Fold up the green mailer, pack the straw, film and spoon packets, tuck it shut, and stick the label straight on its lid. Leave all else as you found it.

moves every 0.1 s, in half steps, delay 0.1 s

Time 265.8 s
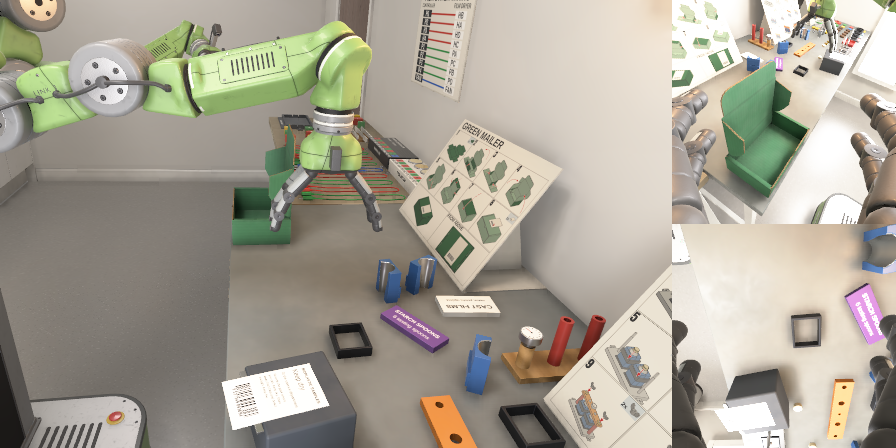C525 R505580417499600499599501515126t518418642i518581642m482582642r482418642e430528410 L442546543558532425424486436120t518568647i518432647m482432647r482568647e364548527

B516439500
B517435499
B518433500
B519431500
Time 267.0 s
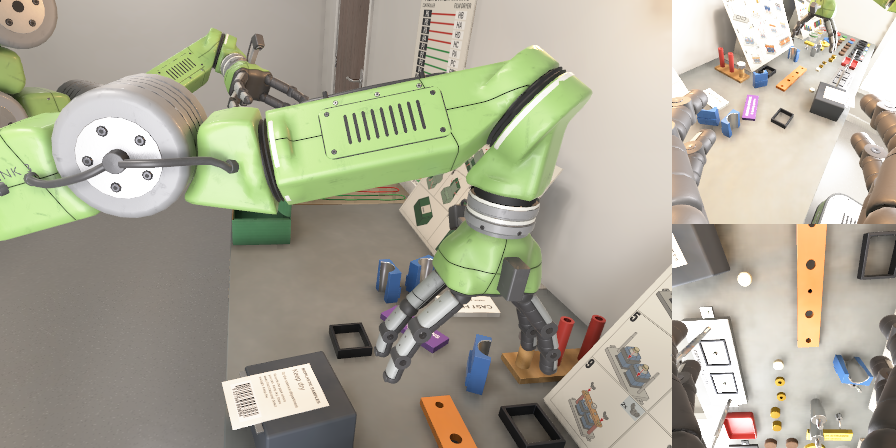C525 R543580336499600500599501515126t518418642i518581642m482582642r482418642e468528329 L480546462558532425424486436120t518568647i518432647m482432647r482568647e402548446

B520427500
B519429500
B518431499
B518433499
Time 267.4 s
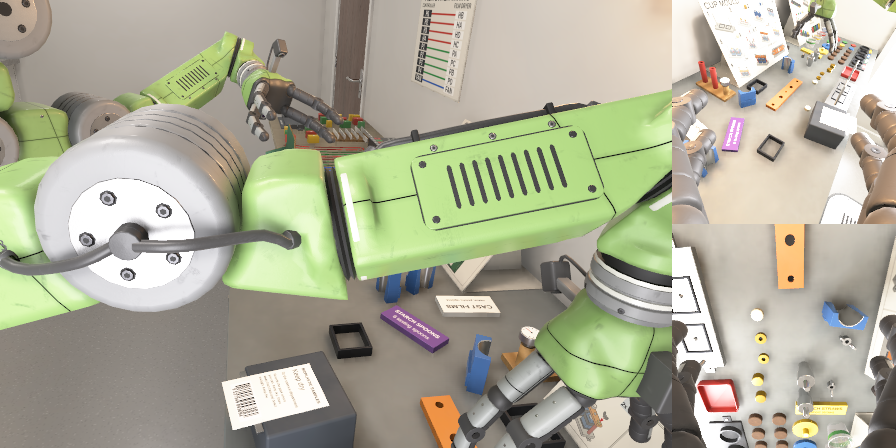C525 R556580308499600500599501515126t518418642i518581642m482582642r482418642e481528301 L493546434558532425424486436120t518568647i518432647m482432647r482568647e415548418

B518435500
B517439500
B515442500
B514445500
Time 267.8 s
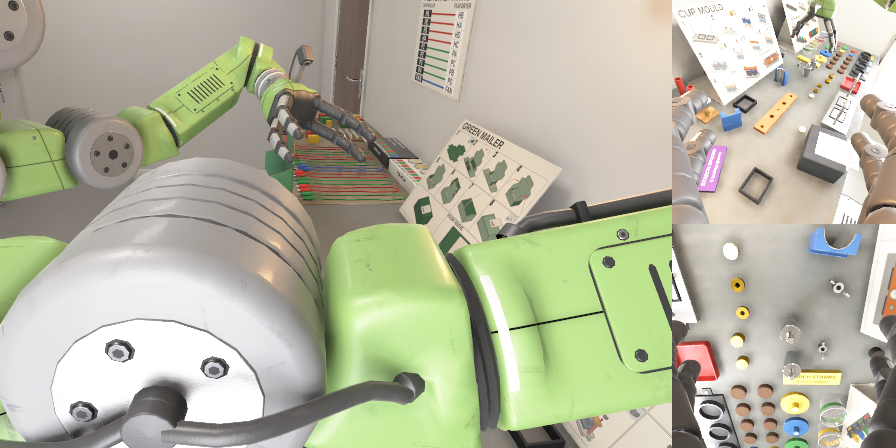C525 R567580283499600500599501515126t518418642i518581642m482582642r482418642e492528277 L505546409558532425424486436120t518568647i518432647m482432647r482568647e426548394

B514448500
B513453500
B512458499
B510462500
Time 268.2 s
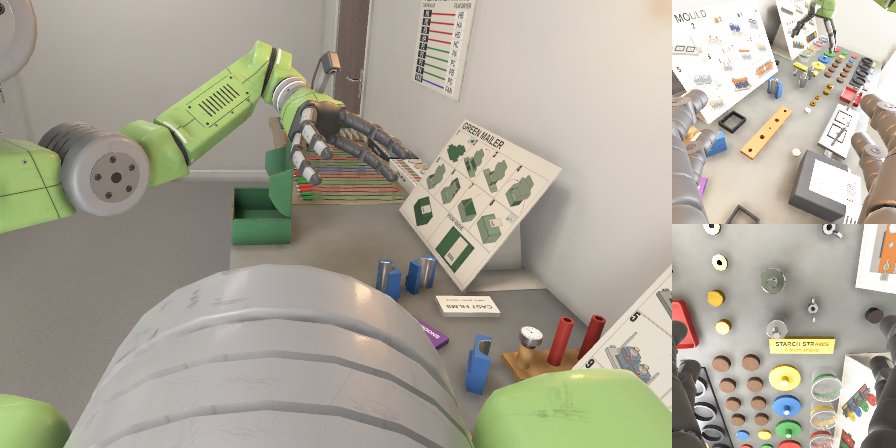C525 R576580264499600500599501515126t518418642i518581642m482582642r482418642e501528259 L514545390558532425424486436120t518568647i518432647m482432647r482568647e435548376

B509466500
B508471500
B507476499
B505481500
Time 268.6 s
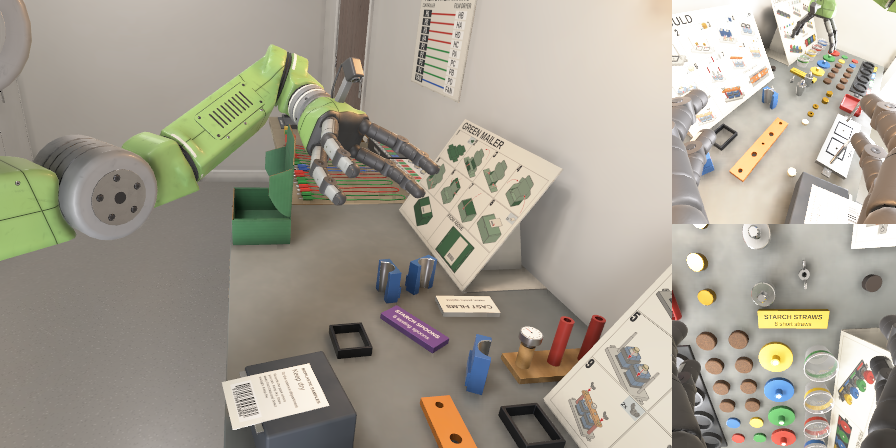C525 R582580251499600500599501515126t518418642i518581642m482582642r482418642e506528247 L520545377558532425424486436120t518568647i518432647m482432647r482568647e441548364

B503487500
B502492500
hold
hold
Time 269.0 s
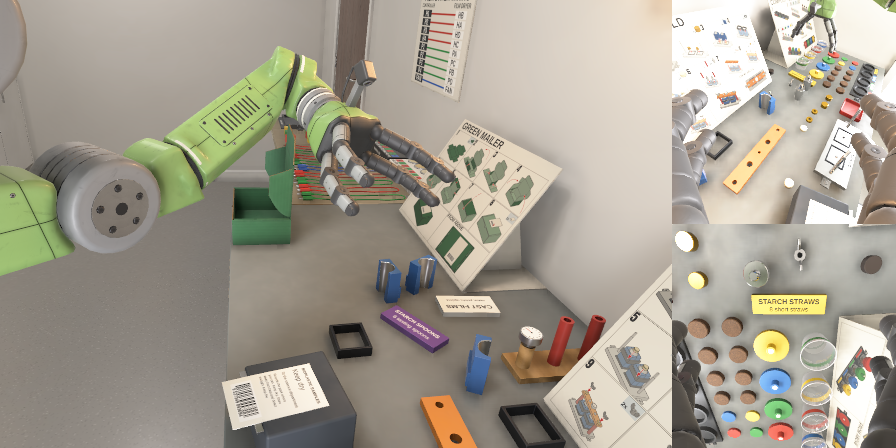C525 R584580246499600500599501515126t518418642i518581642m482582642r482418642e508528243 L522545372558532425424486436120t518568647i518432647m482432647r482568647e442548360

hold
hold
hold
hold
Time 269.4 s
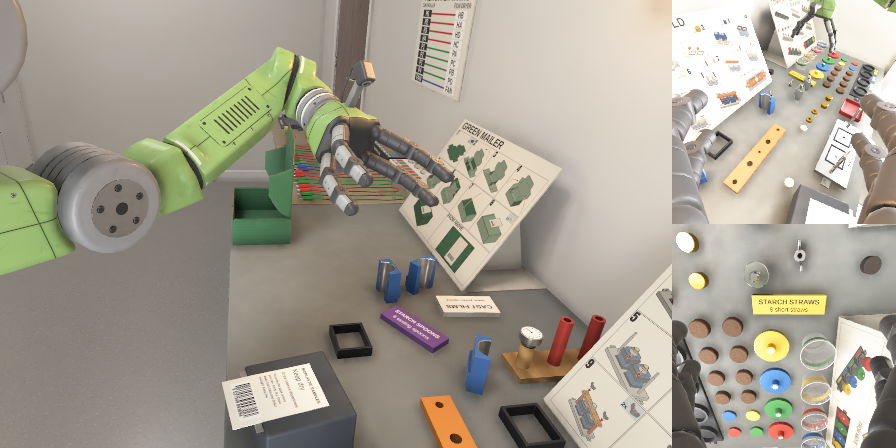C525 R584580247499600499599501515126t518418642i518581642m482582642r482418642e508528244 L522546373558532425424486436120t518568647i518432647m482432647r482568647e442548360

R503538487500502500500
R506578481502504499500
R507602479
R509598482501502497500
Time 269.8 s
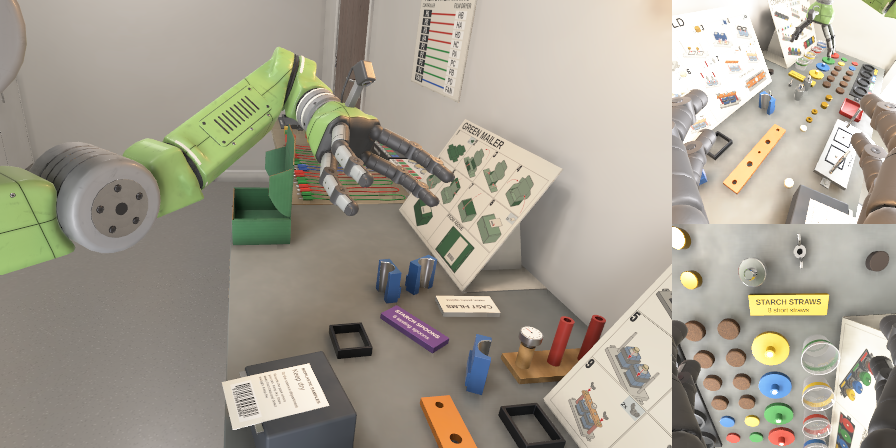C525 R585590245499600500599501513126t518418642i518581642m482582642r482418642e509534242 L522546373558532425424486436120t518568647i518432647m482432647r482568647e442548360

R505600487
R499600494
R496596497
R497588499
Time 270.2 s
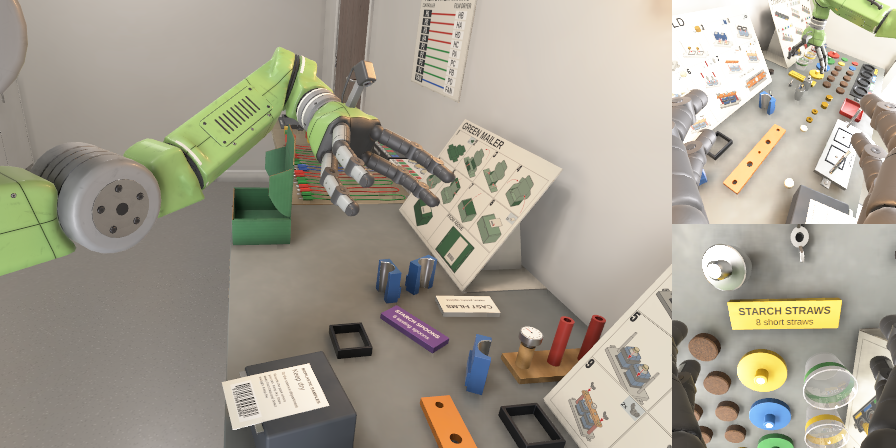C525 R587610243499600500599501513126t518418642i518581642m482582642r482418642e510543241 L522546373558532425424486436120t518568647i518432647m482432647r482568647e442548360

R497570499
R500546500
R500522500
hold
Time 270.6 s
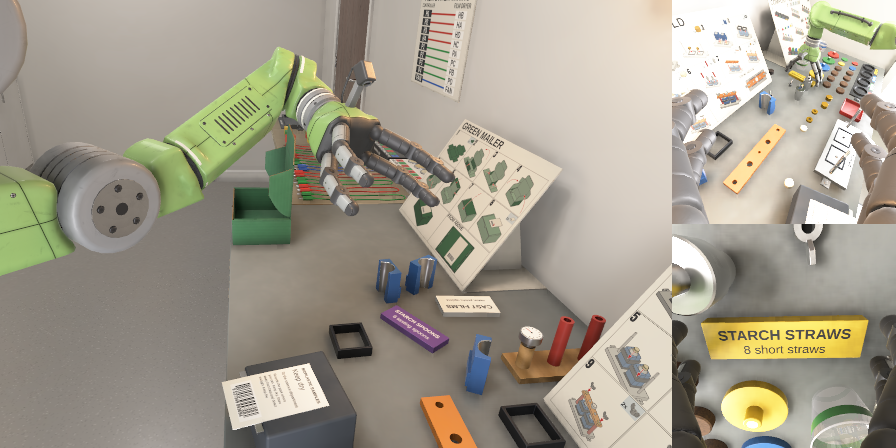C525 R587623243499600500599501513126t518418642i518581642m482582642r482418642e511547241 L522546373558532425424486436120t518568647i518432647m482432647r482568647e442548360

R497498499
Rt500503503i500497502m500497502r500503502
Rt500509505i500492505m500492505r500508505
Rt500506503i500498501m500498501r500502501
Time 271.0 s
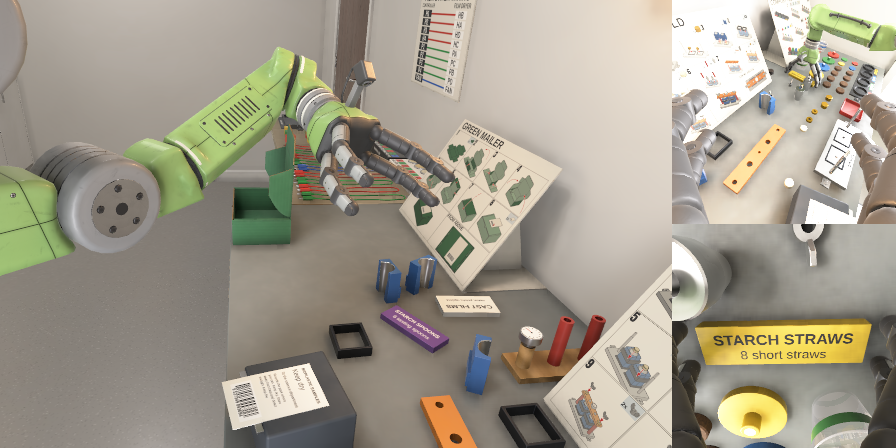C525 R587624243500600500599500513126t518420643i518580643m482581643r482420643e511547241 L522546373558532425424486436120t518568647i518432647m482432647r482568647e442548360

Rt500505502i500491503m500491503r500508503
Rt500498499i500496501m500497501r500503501
Rt500498500i500501500m500497502r500503502
Rt500501500i500492503m500492503r500508503
Rt500509503i500481505m500481505r500520505
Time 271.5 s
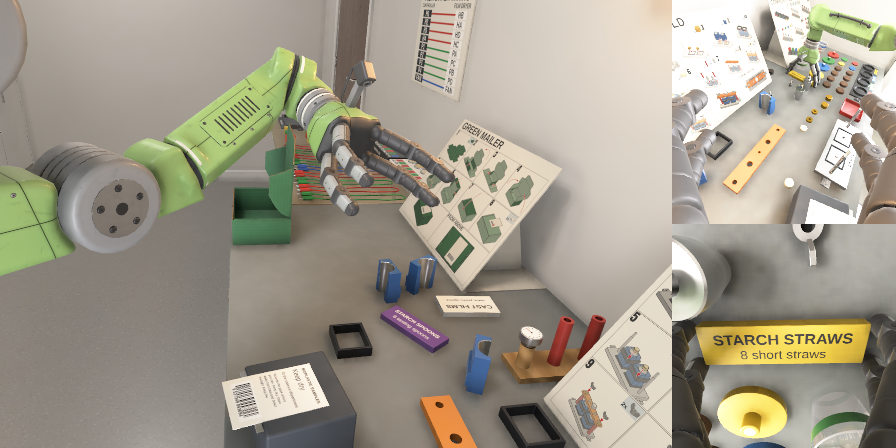C525 R587624243500600500599500513126t518423645i518575646m482574646r482425646e511547241 L522546373558532425424486436120t518568647i518432647m482432647r482568647e442548360

Rt500516504i500470506m500471505r500530506
Rt500516504i500471506m500471505r500531506
Rt499515504i500475505m500477504r500521504
Rt499515505i500484503m500486503r500504501
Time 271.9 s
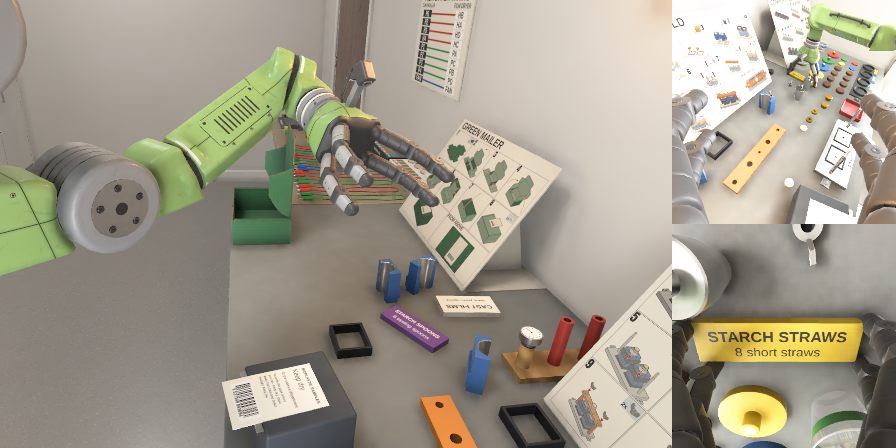C525 R587623243499600500599501513126t520422644i518566649m482564649r482441650e511547241 L522546373558532425424486436120t518568647i518432647m482432647r482568647e442548360

R498498501t498515505i500490502m500492502r500496499
R498478501t498513504i500493501m500495501r500492498
R499450498t498512504i500496501m500498501r500491498
R499414498t498510504i500499501m500501500r500490498
